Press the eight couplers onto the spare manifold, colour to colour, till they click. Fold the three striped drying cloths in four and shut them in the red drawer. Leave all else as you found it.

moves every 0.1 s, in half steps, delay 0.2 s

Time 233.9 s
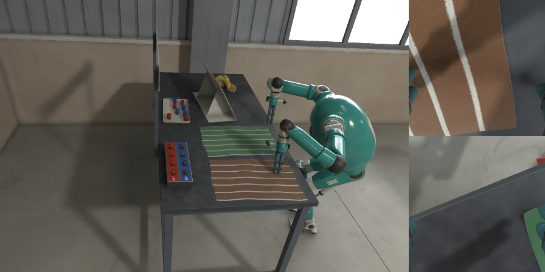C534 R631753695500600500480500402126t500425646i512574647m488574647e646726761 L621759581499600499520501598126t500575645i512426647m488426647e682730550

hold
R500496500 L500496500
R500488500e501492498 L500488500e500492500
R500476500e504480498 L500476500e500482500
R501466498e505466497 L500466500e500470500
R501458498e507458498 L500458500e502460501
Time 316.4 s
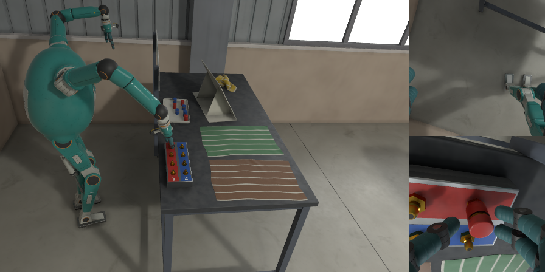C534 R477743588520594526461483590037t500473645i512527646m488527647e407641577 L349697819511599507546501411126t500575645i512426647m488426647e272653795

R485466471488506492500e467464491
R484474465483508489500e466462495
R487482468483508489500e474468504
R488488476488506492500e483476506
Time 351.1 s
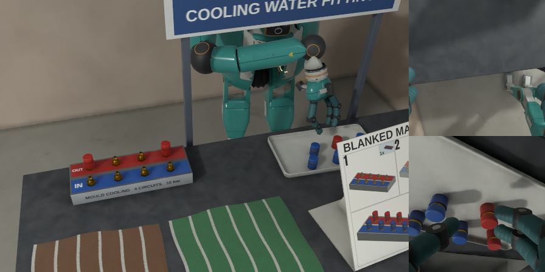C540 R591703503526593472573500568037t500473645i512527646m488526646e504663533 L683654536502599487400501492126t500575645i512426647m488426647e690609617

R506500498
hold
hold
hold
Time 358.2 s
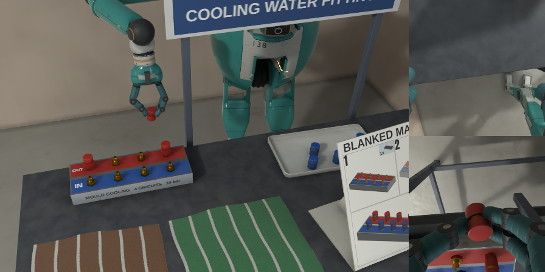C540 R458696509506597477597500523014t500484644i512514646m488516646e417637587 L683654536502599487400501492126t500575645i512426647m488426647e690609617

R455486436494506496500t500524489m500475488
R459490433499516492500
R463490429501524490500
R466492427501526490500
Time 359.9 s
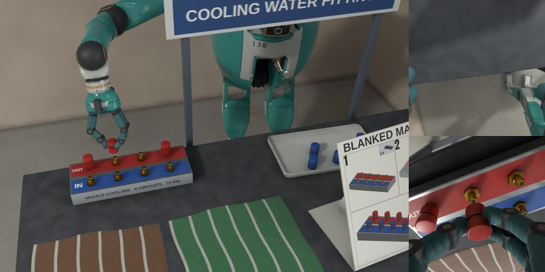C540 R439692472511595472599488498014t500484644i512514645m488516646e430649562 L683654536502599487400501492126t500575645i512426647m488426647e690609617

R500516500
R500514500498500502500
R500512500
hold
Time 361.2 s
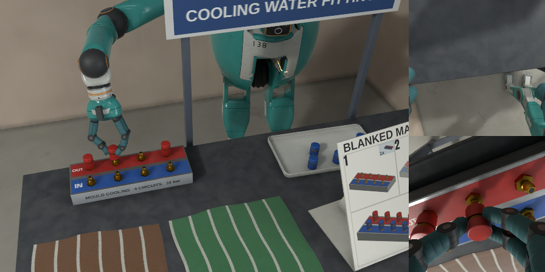C540 R439698472510595471599489499014t500484644i512514645m488516646e430651563 L683654536502599487400501492126t500575645i512426647m488426647e690609617

R500508500
R500510500
R500508500
R500506500
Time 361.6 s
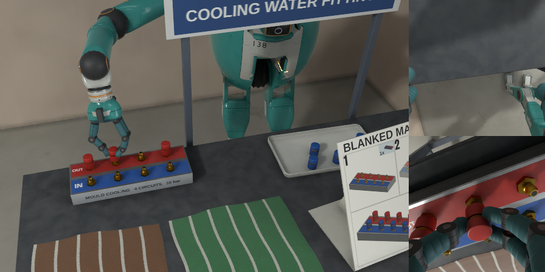C540 R439700471510595471599489499014t500484644i512514645m488516646e430652563 L683654536502599487400501492126t500575645i512426647m488426647e690609617

hold
hold
hold
R500504500
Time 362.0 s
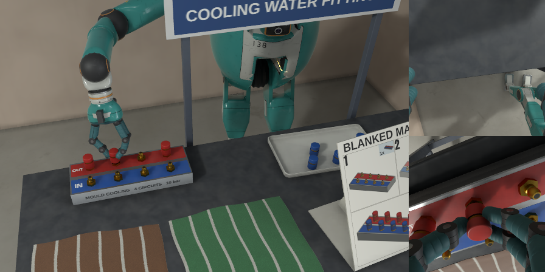C540 R439701471510595471599489499014t500484644i512514645m488516646e430653563 L683654536502599487400501492126t500575645i512426647m488426647e690609617

R500510500
R500514500
R500512500
R500516500
R498518498
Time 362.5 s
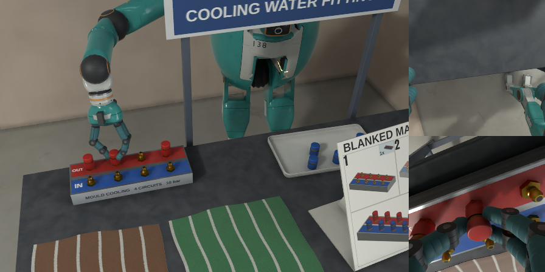C540 R439702472510595471599489499014t500484644i512514645m488516646e430653563 L683654536502599487400501492126t500575645i512426647m488426647e690609617

R498522498
hold
R498524498502502498500t500526487m500478491
hold
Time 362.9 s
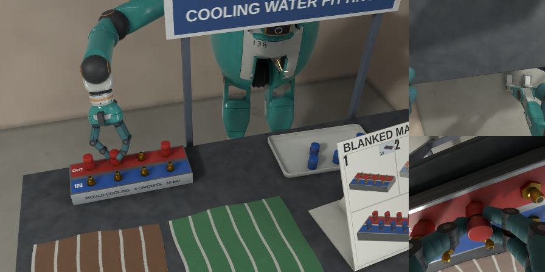C540 R439703472510595470599489499014t500484644i512514645m488516646e430654563 L683654537502599487400501492126t500575645i512426647m488426647e690609617

R500526498
R500526498502500500500
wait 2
R498508498502500500500
R500510498
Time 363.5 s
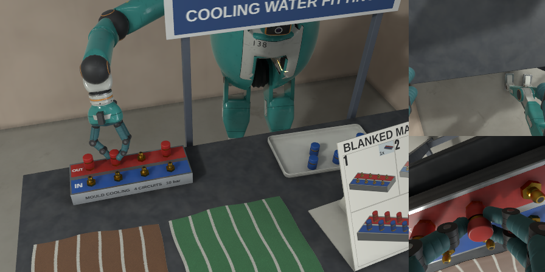C540 R439703472511595470599488499014t500485644i512515645m488516646e430654563 L683654537502599487400501492126t500575645i512426647m488426647e690609617

R500508498
R500502498
R500500498
R500498498
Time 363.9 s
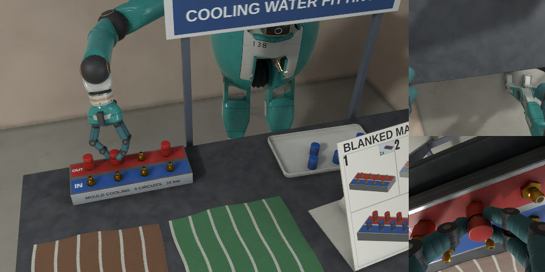C540 R439702472511595470599488499014t500484644i512514646m488516646e430654563 L683654536502599487400501492126t500575645i512426647m488426647e690609617

hold
R500498498
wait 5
R500496498
hold
hold
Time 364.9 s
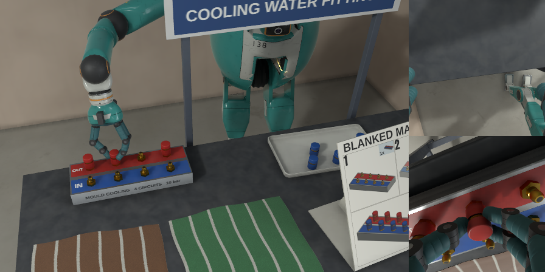C540 R439702472511595471599488498014t500484644i512514646m488516646e430653563 L683653536502599487400501492126t500575645i512426647m488426647e690609617

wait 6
R500500500
hold
hold
hold
Rt500516493i500488496m500486495
Rt500503499i500498499m500497499
Rt500499500i500501500m500501500
Rt500498500i500502500m500502500
Rt500497500i500503500m500503500
Rt500494500i500507500m500506500
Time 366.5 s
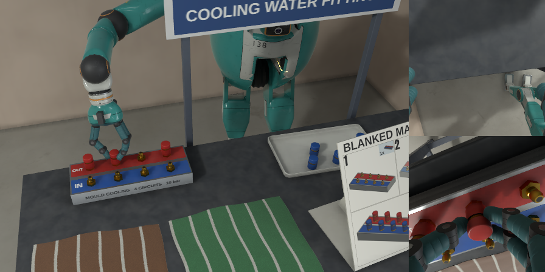C540 R439702472511595470599488498018t500482645i512516646m488519647e430653563 L683654536502599487400501492126t500575645i512426647m488426647e690609617

Rt500490500i500511500m500509499
Rt500493501m500506500
Ri500505501
hold
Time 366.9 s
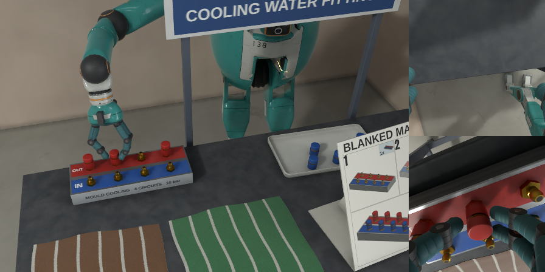C540 R439702472511595470599488498035t500474645i512525646m488526646e430653563 L683654536502599487400501492126t500575645i512426647m488426647e690609617

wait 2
R500482504
R499462510
R504454528
R510462551502498500500
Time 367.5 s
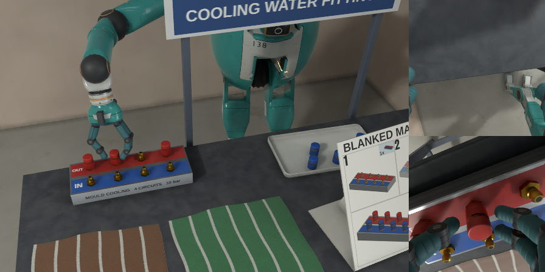C540 R439700472511595470599488498037t500473646i512527647m488527647e429652564 L683654536502599487400501492126t500575645i512426647m488426647e690609617

R515474567502492504500
R522486574501484508500
R530496575501478510500
R537504571501474510500
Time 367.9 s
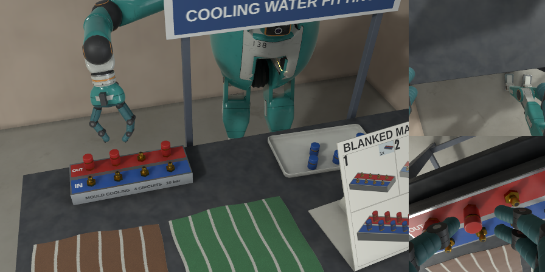C540 R441692484509595471600491502037t500473646i512527647m488527647e422646575 L683654536502599487400501492126t500575645i512426647m488426647e690609617

R541508569503474510500
R545508568503478510500
R549512566506490506500
R551516562508500503500
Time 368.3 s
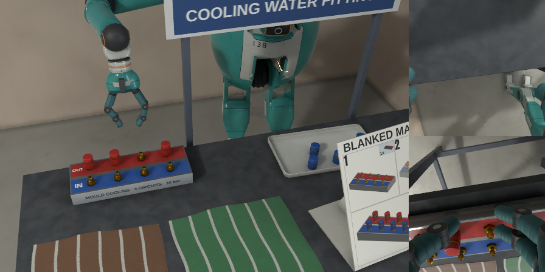C540 R450693499507596474598499520037t500473646i512527647m488527647e418641585 L683654536502599487400501492126t500575645i512426647m488426647e690609617

R555516560510502501500
R558516557510502501500
R562516549508502501500
R569512539504502500500
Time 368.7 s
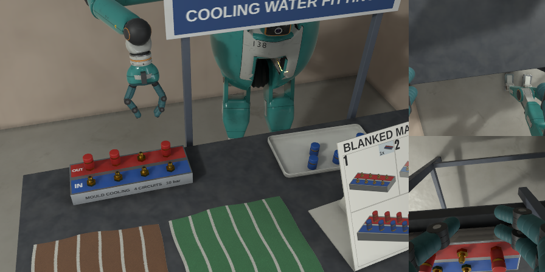C540 R462696513504598479598500522037t500473646i512527647m488527647e417639587 L683654536502599487400501492126t500575645i512426647m488426647e690609617

R576510530
R580510524502500500500
R583508520
R583508518
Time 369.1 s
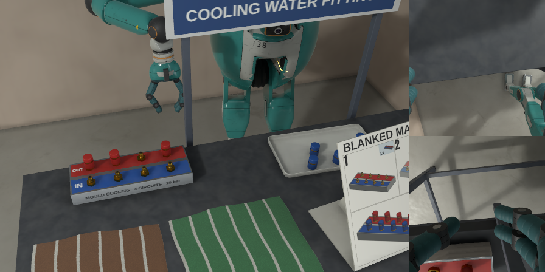C540 R477699521504598481598500521037t500473646i512527647m488527647e420647580 L683654536502599487400501492126t500575645i512426647m488426647e690609617

R581508520
R583508518
R581506510498498500500
R582506502496498498500
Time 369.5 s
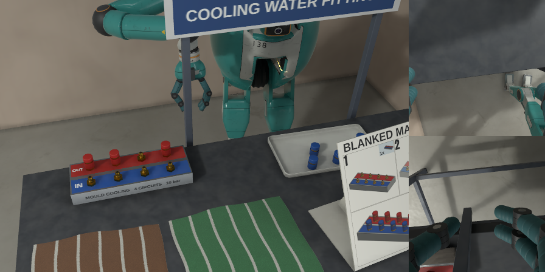C540 R495701526504598482598500521037t500473646i512527647m488527647e428657567 L683654536502599487400501492126t500575645i512426647m488426647e690609617

R581506490492494497500
R580504478490492497500
R578504472488492495500
R580504472488490495500
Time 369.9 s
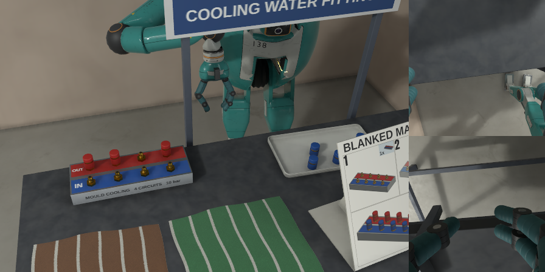C540 R513702525505597478597500524037t500473646i512527647m488527647e442664554 L683654536502599487400501492126t500575645i512426647m488426647e690609617

R580504472488490497500
R580502472488492497500
R580502472492496497500
R580500474496500498500
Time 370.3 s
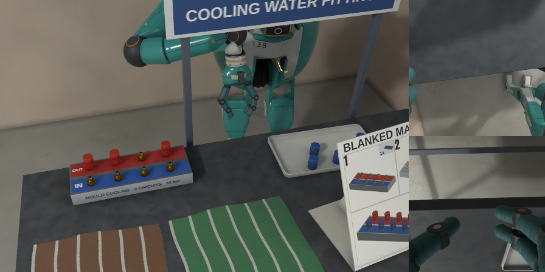C540 R531703518509595470595501530037t500473646i512527647m488527647e456668545 L683654536502599487400501492126t500575645i512426647m488426647e690609617

R580500474498502498500
R582500474498504498500
R582500474
R582500476498504500500
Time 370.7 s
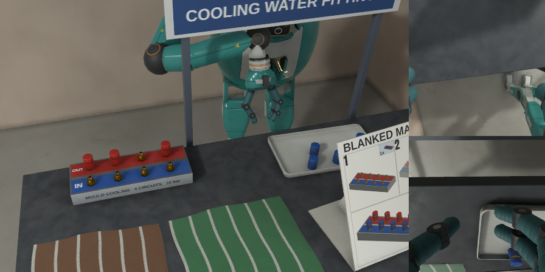C540 R548703512510594467595500530037t500473646i512527647m488527647e473669538 L683654536502599487400501492126t500575645i512426647m488426647e690609617

R582500476498504500500
R580500476498504498500
R580500474496504498500
R582498474
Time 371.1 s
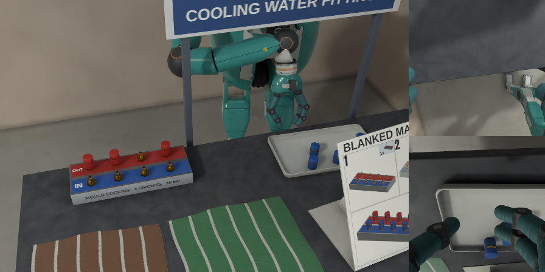C540 R566703507509594466596501527037t500473646i512527647m488527647e491667534 L683654536502599487400501492126t500575645i512426647m488426647e690609617

R582498476498502498500
R582500476498504498500
R582502474
R582500476498504500500
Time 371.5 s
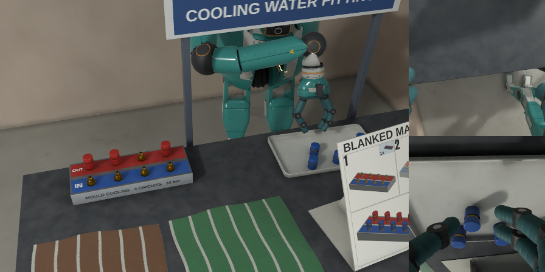C540 R584703501509593465597500525037t500473646i512527647m488527647e509663534 L683654536502599487400501492126t500575645i512426647m488426647e690609617

R582500476498504498500
R580500476498504498500
R566500481
R547498486
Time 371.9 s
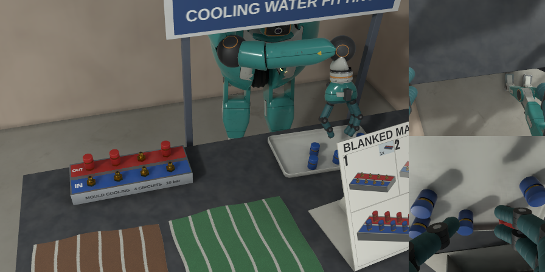C540 R602703495508593463598500522037t500473646i512527647m488527647e528657538 L683654536502599487400501492126t500575645i512426647m488426647e690609617

R523500492498500498500
hold
hold
hold
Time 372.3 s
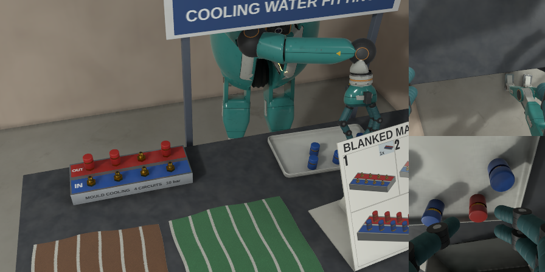C540 R610703493508592463598500521037t500473646i512527647m488527647e536654541 L683654536502599487400501492126t500575645i512426647m488426647e690609617

hold
R502506498
R502512494
R501520490498502500500
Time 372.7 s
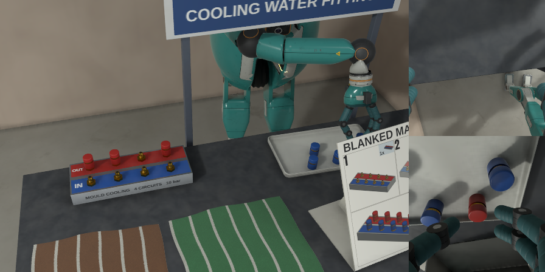C540 R610703493508592462598500521037t500473646i512527647m488527647e535654541 L683654536502599487400501492126t500575645i512426647m488426647e690609617

R501526488
R503528488
R503526488
R501522490
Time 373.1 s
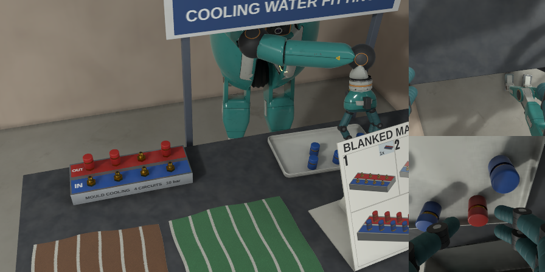C540 R610708490508592462598500520037t500473646i512527647m488527647e537656542 L683654536502599487400501492126t500575645i512426647m488426647e690609617

R500516494
R502508498
R502502500
hold
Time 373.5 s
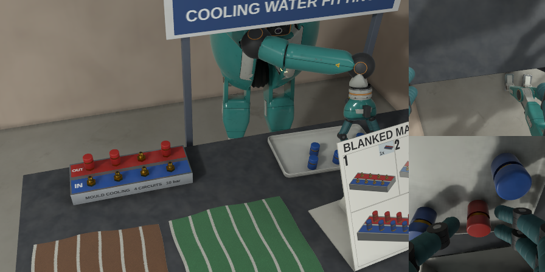C540 R611712489508592461598500520037t500473646i512527647m488527647e539657543 L683654536502599487400501492126t500575645i512426647m488426647e690609617

hold
Rt500505500i500494500m500495500
hold
Rt500505500i500494500m500495500
Rt500505500i500494500m500495500
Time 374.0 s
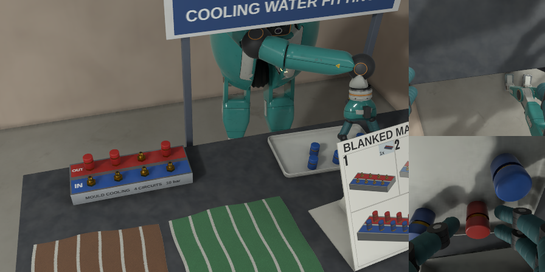C540 R611712489508592461598500520033t500475646i512525647m488525647e539657543 L683654536502599487400501492126t500575645i512426647m488426647e690609617

Rt500505500i500494500m500495500
Rt500505500i500494500m500495500
Rt500503500i500494500m500495500
Rt500501499i500498499m500499499
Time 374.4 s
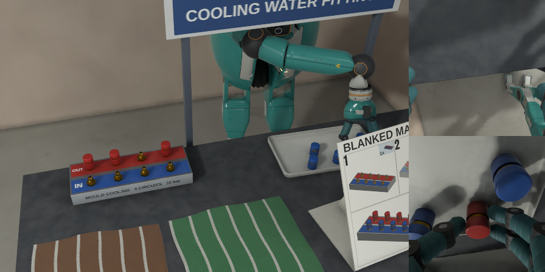C540 R611712489508592461598500520021t500480646i512518647m488519647e539657543 L683654536502599487400501492126t500575645i512426647m488426647e690609617

Rt500512495i500490496m500492497
Rt500523489i500483492m500484493
Rt500530484i500477489m500478490
Rt500528485i500478490m500477490
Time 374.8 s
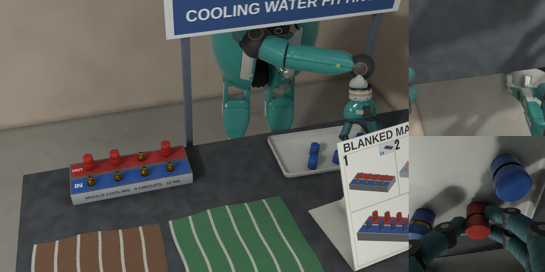C540 R611712489508592461598500520016t500483645i512515646m488517646e539657543 L683654536502599487400501492126t500575645i512426647m488426647e690609617

Rt500526487
Rt500520491i500483493m500481492
Rt500517492i500485494m500483493
hold
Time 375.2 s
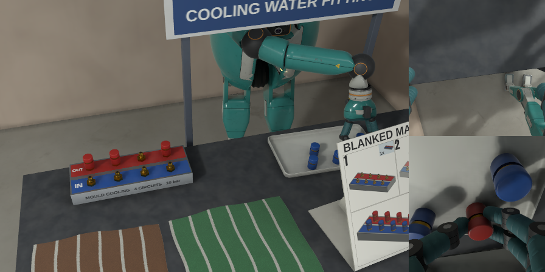C540 R611712489508592461598500520015t500484644i512515646m488517646e539657543 L683654536502599487400501492126t500575645i512426647m488426647e690609617

hold
R498484502
R495468508500498502500
R484458519
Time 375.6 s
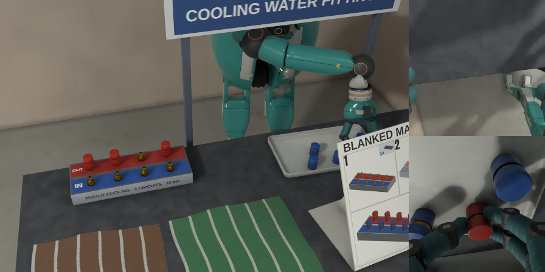C540 R611711489508592461598500520015t500484644i512515646m488517646e538657543 L683654536502599487400501492126t500575645i512426647m488426647e690609617

R470458530
R450472530502498500500t500519492i500484494m500482493
R436486529t500522490i500482492m500479491
R426496526502498500500t500524488i500480491m500477490
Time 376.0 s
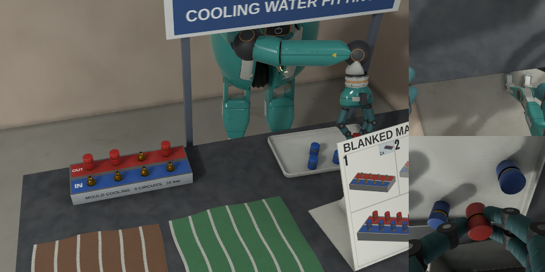C540 R605703494508592462598500522015t500484644i512515646m488517646e529658538 L683654536502599487400501492126t500575645i512426647m488426647e690609617

R424500524502496500500t500526487i500479490m500476489
R422502524504496502500
R420502524504496502500
R420502524
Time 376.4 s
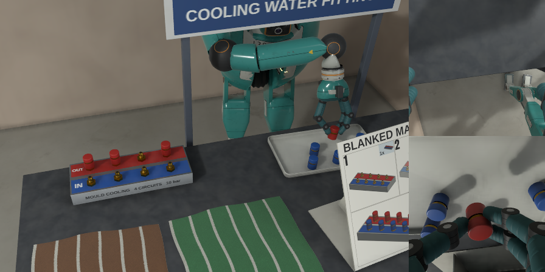C540 R588703500509592463597500524014t500484644i512515646m488517646e511664534 L683654536502599487400501492126t500575645i512426647m488426647e690609617

R420504522502498502500
R422502522502496502500
R422502524502496500500
R422502524502496500500t500523489i500481492m500478490
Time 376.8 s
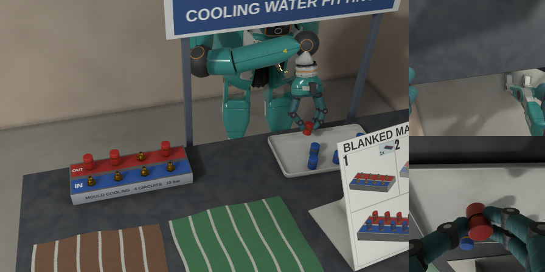C540 R571703505509593464596501527014t500484644i512515646m488517646e494668534 L683654536502599487400501492126t500575645i512426647m488426647e690609617

R422502524502496502500t500525487i500479491m500476489
R422502522502496502500
R422502522t500523489i500481492m500478490
R422502524504498500500t500522490i500482493m500479491
